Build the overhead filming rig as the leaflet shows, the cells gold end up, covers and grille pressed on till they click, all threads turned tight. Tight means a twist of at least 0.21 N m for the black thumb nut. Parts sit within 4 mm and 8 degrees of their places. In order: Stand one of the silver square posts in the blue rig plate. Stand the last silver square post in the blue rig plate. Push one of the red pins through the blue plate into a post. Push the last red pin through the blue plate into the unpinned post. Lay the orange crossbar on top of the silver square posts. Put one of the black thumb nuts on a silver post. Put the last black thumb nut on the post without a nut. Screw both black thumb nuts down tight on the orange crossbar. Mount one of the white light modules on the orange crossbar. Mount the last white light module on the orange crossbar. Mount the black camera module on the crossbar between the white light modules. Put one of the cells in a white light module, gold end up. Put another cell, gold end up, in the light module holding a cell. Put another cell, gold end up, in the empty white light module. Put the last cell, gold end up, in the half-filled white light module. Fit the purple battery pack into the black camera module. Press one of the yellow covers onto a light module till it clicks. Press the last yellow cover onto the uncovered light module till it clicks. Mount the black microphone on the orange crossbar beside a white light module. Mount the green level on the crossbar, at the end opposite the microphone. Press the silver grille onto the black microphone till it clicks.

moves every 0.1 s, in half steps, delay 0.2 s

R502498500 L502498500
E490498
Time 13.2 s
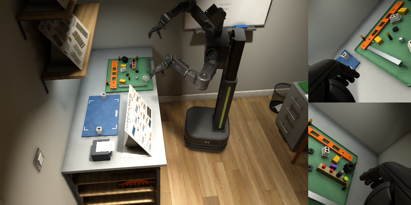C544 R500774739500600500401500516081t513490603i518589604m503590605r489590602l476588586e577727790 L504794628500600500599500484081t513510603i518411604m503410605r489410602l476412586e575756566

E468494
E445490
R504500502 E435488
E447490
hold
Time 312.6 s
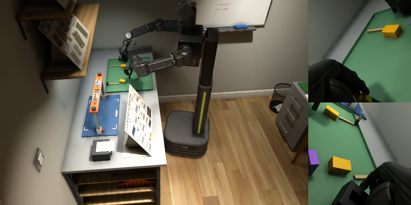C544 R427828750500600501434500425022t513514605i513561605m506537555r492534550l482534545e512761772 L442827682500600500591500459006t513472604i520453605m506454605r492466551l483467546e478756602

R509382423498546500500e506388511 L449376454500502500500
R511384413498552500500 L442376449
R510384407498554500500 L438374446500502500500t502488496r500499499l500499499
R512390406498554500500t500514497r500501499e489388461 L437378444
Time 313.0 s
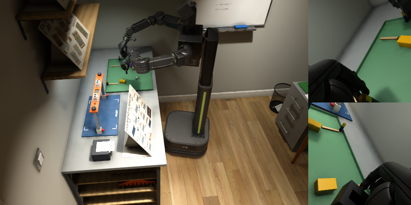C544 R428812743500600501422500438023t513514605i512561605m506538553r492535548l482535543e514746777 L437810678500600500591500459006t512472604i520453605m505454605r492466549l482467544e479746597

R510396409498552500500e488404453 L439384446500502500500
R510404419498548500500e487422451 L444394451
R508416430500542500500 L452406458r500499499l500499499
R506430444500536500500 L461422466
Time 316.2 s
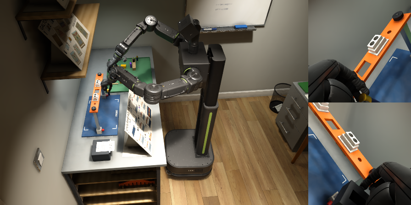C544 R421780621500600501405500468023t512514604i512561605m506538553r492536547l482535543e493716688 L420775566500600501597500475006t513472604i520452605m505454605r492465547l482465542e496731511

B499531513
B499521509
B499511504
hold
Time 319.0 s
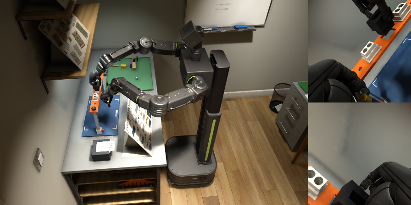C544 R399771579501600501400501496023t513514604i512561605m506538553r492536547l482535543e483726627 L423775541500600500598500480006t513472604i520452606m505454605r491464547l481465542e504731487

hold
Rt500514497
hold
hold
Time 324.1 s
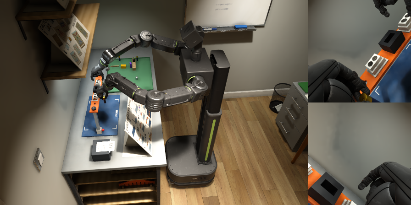C544 R401768592498600499400498496033t512508604i512571606m506536562r492534554l482533549e484720643 L415769547501600500598499479006t514472604i521453605m505454605r491464547l481465542e498729497

R521492555 L441494546t502487496i498510496
R514494533 L464520528
L483530513
L496526504
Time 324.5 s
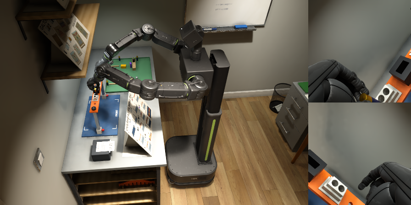C544 R405767606499600499400499496033t512508604i512571606m506536562r492534556l482533550e488716657 L401761557501600500598499478006t515472604i519452606m506455605r491464547l481465542e490728517

hold
Lt500487496m499503499
hold
R504500500
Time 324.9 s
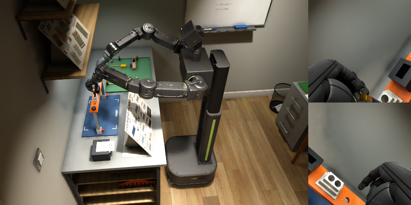C544 R406766608499600499400499496033t512508604i512571606m506536562r492534556l482533550e488716659 L399766559500600500598500478006t515472604i519452606m506455605r491464547l481465542e489731520

hold
L504500498500500504500t501491497i499508497m501501499
L506500496500500508500
L506502494500500508500
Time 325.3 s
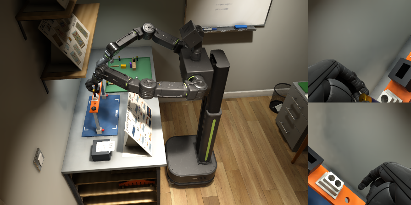C544 R406766608499600499400499496033t512508604i512571606m506536562r492534556l482533550e488716659 L399766559500600500598500478006t513472604i519452606m505454605r491464547l481465542e489731520

L506504496502500506500
hold
L504504500
L504504500
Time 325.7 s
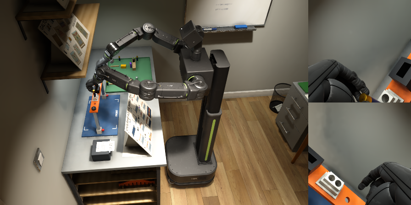C544 R406766608499600499400499496033t512508604i512571606m506536562r492534556l482533550e488716659 L399766559496600500597504478006t513472604i520452606m506454605r491464547l481465542e489731517

L504506500
L504508500
L504508498
L504506498
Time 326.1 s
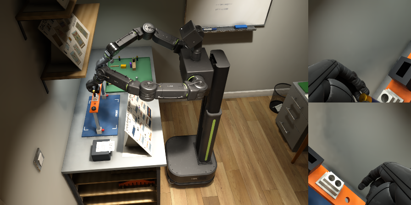C544 R406766608499600499400499496033t512508604i512571606m506536562r492534556l482533550e488716659 L399767559496600501597504478006t513472604i520452606m506454605r491464547l481465542e489731516

hold
hold
hold
L504506500
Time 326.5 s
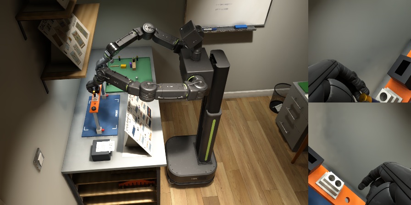C544 R406766608499600499400499496033t512508604i512571606m506536562r492534556l482533550e488716659 L399768558496600501597504478006t513472604i520452606m506454605r491464547l481465542e489732516

L504516502498500500500
L504528502
L504536500
L504536500
L504532498
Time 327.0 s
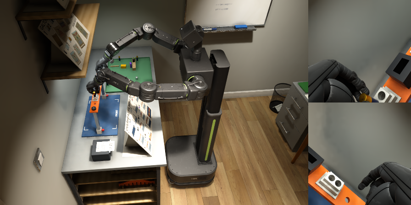C544 R406766608499600499400499496033t512508604i512571606m506536562r492534556l482533550e488716659 L399771559496600500597504478006t513472604i520452606m506454605r491464547l481465542e489733516

hold
hold
L504502500
hold
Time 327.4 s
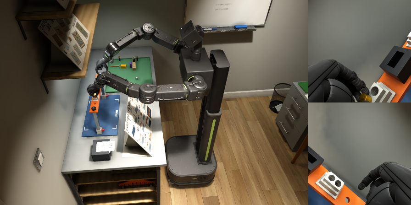C544 R406766608499600499400499496033t512508604i512571606m506536562r492534556l482533550e488716659 L399776559496600500597504478006t513472604i520452606m506454605r491464547l481465542e489736515

hold
Ri501501500
Rt500496501i502506501m499501510
Rt500489501i504512501m498508527
Rt501485499i505513499m499532539
Rt501487498i506511498m500550530
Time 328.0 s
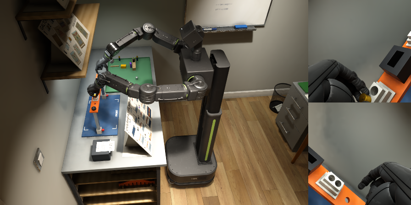C544 R406766608499600499400499496035t512507605i513573606m505536565r492534556l482533550e488716659 L399776559496600500597504478006t513472604i520453605m506454605r491464547l481465542e489736515

Rm502539514
Rt500496499m502524501
Ri500501500
hold
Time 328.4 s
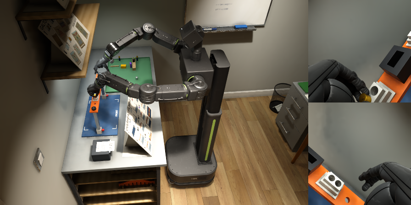C544 R406766608499600499400499496081t513491604i520588605m505580606r492534556l482533550e488716659 L399776559496600500597504478006t513472604i520453605m506454605r491464547l481465542e489736515

R501498508t500505501i500495501m500493500 Lt501496499i499504499m500501500
R500498524t500511501i500490501m500487500 L502500500500502500500t500499500i500501500m500501500
R500498534t500512501i500489500m500487500 Lt500501500i500499500m500499500
R500498536t500512500m500488500 Lt500501500i500498500m500498500
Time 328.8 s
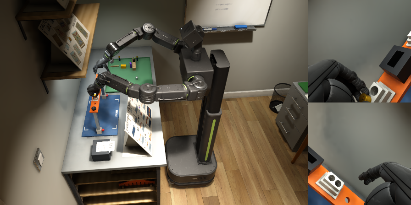C544 R406766608499600499400499496081t513491604i520587605m506587605r492534556l482533550e488716659 L399776559496600500597504478007t513472604i520453606m506454605r491464547l481465542e489736515

R502500528t500512500i500492499m500488500 L504500500500500500500t500502500i500497500m500497500
R503500516t500512500i500489500m500488500 Lt500502500i500496500m500497500
Rt500512500i500488500m500490500 L504490498t500507500i500489500m500489500r500502502l500501503
R502498502t500509500i500490500m500495500 L504474498t500505500i500489500m500489500r500501502l500501502
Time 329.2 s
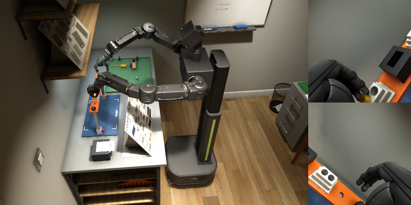C544 R406766613499600499400499496053t513506605i520574605m506570605r492534556l482533550e489717662 L399776559496600500597504477011t513475605i520451605m506452605r491464547l481465542e489736516

Rt500503500i500495500m500497500 L506456496t500502500i500494500m500494500r501502503l501502503
Rt500499500i500499500m500499500 L511444491t500502500i500497500m500497500r500501505l500500503e506468500
Rt500504499i500498499m500496499r500500499 L520444469t500501500i500499500m500499500r500501504l500500503e511468477
Rt500502500i500499500m500499500r499500500 L530452436r500500503l500500503
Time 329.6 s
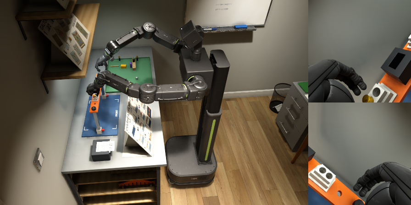C544 R406766614499600499400499496030t513518605i520561605m506561605r492534556l482533550e489717663 L399773559496600500597504477026t512480605i520441605m506441605r491465549l482466545e489735516

Rt500503500i500498500m500499500r499500500 L540464406i500501500r500500502
Rt500507499i500496500m500497500r500500498l500500499 L547476387r500500502
Rt500499500i501500500m500501500r501500500l500500501 L547488385
Ri500501500 L545492395l501500501
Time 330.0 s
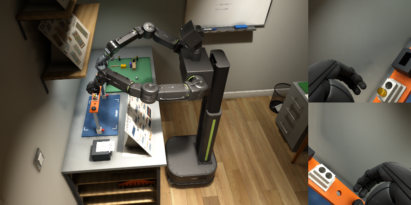C544 R406766614499600499400499496027t513520604i520560605m506558605r491534555l482533550e489717663 L402766551495600500597504478028t512481605i520440605m506440605r492466554l482466549e492730508

Rr500500501 L537494414
L528494436e527498458
L521494457l500501501
hold
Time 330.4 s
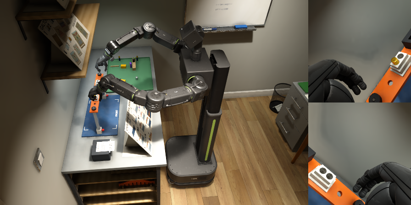C544 R406766614499600499400499496027t513519604i520559605m506559605r492534555l482533550e489717663 L409764534495600500597505478028t512481605i520441605m506440605r491466555l482467550e499730493

hold
hold
hold
hold
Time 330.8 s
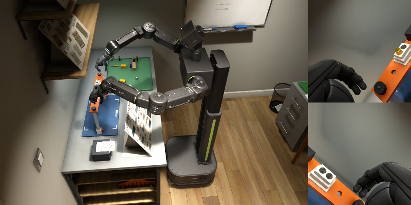C544 R406766614499600499400499496028t513519604i520559605m506559605r492534555l482533550e489717663 L411763529496600500597504477028t512481605i520441605m506440605r491466556l482467550e502730489

hold
hold
R502498498
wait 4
B500497497
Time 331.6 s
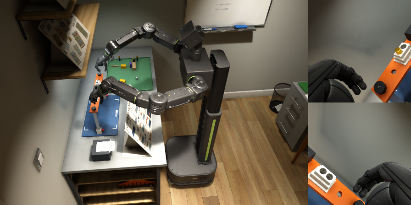C544 R405766614499600499400499496028t513519604i520559605m506559605r492534555l482533550e489717663 L411763528496600500597504477028t512481605i520441605m506440605r491466556l482467550e502730489

B501489489
B501477477
B501465465
B501454455
B501446446
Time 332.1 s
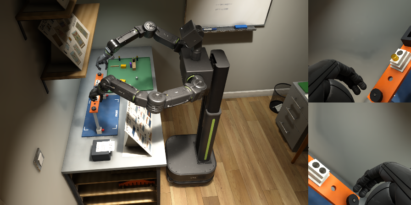C544 R406766622499600500400499499028t513519604i520559605m506559605r492534555l482533550e491717670 L409764536496600501597504474028t512481605i520441605m506440605r491466556l482467550e499730496

B500440439
B500436435
B500434435
B500436436
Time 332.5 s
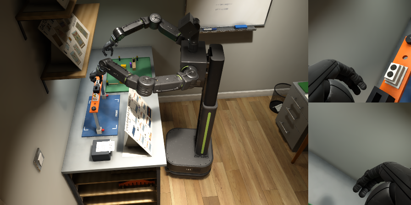C544 R412767671499600499401499514028t513519604i520559605m506559605r492534555l482533550e504717704 L402764586496600501592504460028t512481605i520441605m506440605r491466556l482467550e485730530

B500440439
B500446445
B501454454
B501464464
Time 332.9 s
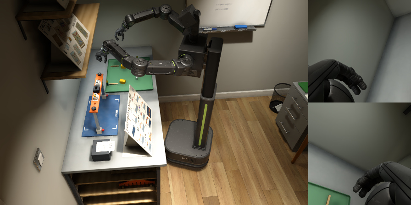C544 R430766727499600499405499532028t513519604i520559605m506559605r492534555l482533550e526717742 L404763645496600501583504444028t512481605i520441605m506440605r491466556l482467550e475730575

B501476476
B500489489
hold
hold
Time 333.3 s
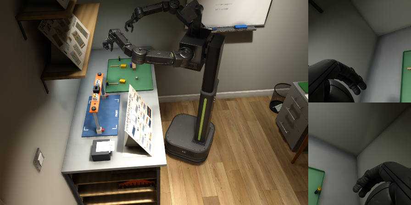C544 R445766758499600499409499542028t513519604i520559605m506559605r492534555l482533550e542717762 L411763680496600501576504435028t512481605i520441605m506440605r491466556l482467550e473730602

hold
L504498505
hold
hold
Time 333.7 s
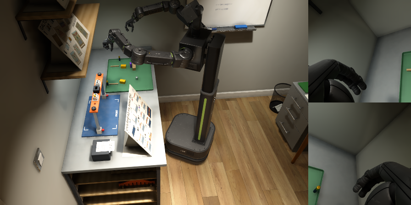C544 R445766757499600500409499542028t513519604i520559605m506559605r492534555l482533550e542717763 L411764679497600502576504435028t512481605i520441605m506440605r491466556l482467550e473730603

hold
hold
R509526496500504500500 L495526489500488500500
R516556497500508500500 L488558483499474498500
